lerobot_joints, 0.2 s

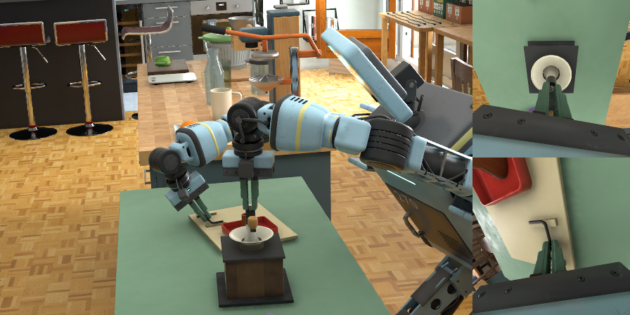R joints 140 30 -128 49 126 -106 103, 580 -360 814, -51 1 -86, 86 -2 -51, 4. L joints 154 7 -106 54 120 -97 103, 615 61 996, 0 -1 -100, -84 54 0, 9. Torso joints 262. Base. Camera 1257 1610 1626, -35 -89 -30, -92 38 -4
{"right_j1.pos": 139.8, "right_j2.pos": 29.8, "right_j3.pos": -127.7, "right_j4.pos": 49.0, "right_j5.pos": 126.5, "right_j6.pos": -106.0, "right_j7.pos": 102.8, "right_grip.pos": 4, "left_j1.pos": 154.5, "left_j2.pos": 6.5, "left_j3.pos": -105.8, "left_j4.pos": 54.4, "left_j5.pos": 120.3, "left_j6.pos": -96.9, "left_j7.pos": 103.4, "left_grip.pos": 8, "t1.pos": 261.6, "forward.pos": 0.0, "left.pos": 0.0, "turn_left.pos": 0.0}

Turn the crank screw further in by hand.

{"right_j1.pos": 139.8, "right_j2.pos": 29.8, "right_j3.pos": -127.7, "right_j4.pos": 49.0, "right_j5.pos": 126.5, "right_j6.pos": -106.0, "right_j7.pos": 102.8, "right_grip.pos": 0, "left_j1.pos": 152.6, "left_j2.pos": 7.1, "left_j3.pos": -101.5, "left_j4.pos": 54.8, "left_j5.pos": 116.4, "left_j6.pos": -98.5, "left_j7.pos": 75.1, "left_grip.pos": 0, "t1.pos": 261.6, "forward.pos": 0.1, "left.pos": 0.0, "turn_left.pos": 0.0}
